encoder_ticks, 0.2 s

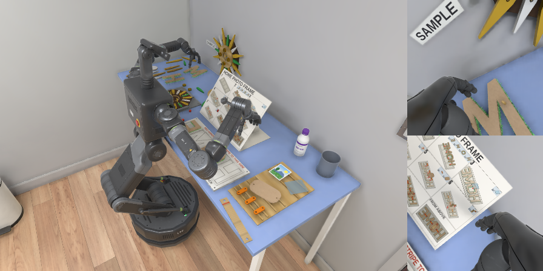R joints 107 96 -75 119 100 -79 6, 353 -399 208, 0 0 -100, 94 34 -1, 96, tips 15 -12 123, 21 106 124, 4 106 125, -13 107 122, -28 104 102. L joints 97 61 -97 54 88 -52 10, 603 570 75, 0 0 -100, -97 -26 0, 90, tips 15 6 125, 24 -99 126, 6 -99 125, -10 -41 66, -21 -39 59. Torso joints 273. Base. Camera -369 -1183 1068, 39 64 -66, 86 -52 0
3267,3141,1199,3407,3186,1144,2114,96,15,-12,123,21,106,124,4,106,125,-13,107,122,-28,104,102,3157,2746,949,2667,3044,1455,2160,90,15,6,125,24,-99,126,6,-99,125,-10,-41,66,-21,-39,59,273,0,0,2048

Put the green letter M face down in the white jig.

3267,3140,1199,3407,3186,1144,2115,96,15,-12,123,21,106,124,4,106,125,-13,107,122,-28,104,102,3130,2743,953,2655,3051,1478,2151,90,15,6,125,24,-99,126,6,-99,125,-10,-41,66,-22,-39,59,273,0,0,2048
